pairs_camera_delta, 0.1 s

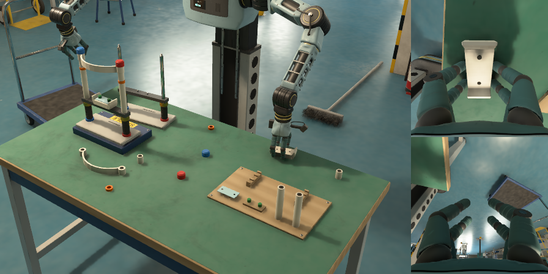R -572 -369 2272, 13 60 79, -94 -17 29, 29, tips 18 -23 131, 19 23 131, -19 23 131, -19 -22 131. L 278 51 1885, 0 85 52, -35 49 -80, 40, tips 19 27 132, 19 -29 131, -19 -29 131, -19 28 131. Base. Camera 1787, 0 -85 -52

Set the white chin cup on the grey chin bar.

R: position x=+0 y=+0 z=+0 grip=+1 index index_x=+0 index_y=+0 index_z=+0 middle middle_x=+0 middle_y=+0 middle_z=+0 ring ring_x=+0 ring_y=+0 ring_z=+0 | L: position x=+0 y=+0 z=+0 rotation rx=+0.1 ry=+0.0 rz=+0.0 grip=-16 thumb thumb_x=+0 thumb_y=-4 thumb_z=-2 index index_x=+0 index_y=+8 index_z=-1 middle middle_x=+0 middle_y=+6 middle_z=-1 ring ring_x=+0 ring_y=-8 ring_z=-1 | base forward=+0 left=+0 turn_left=+0.0
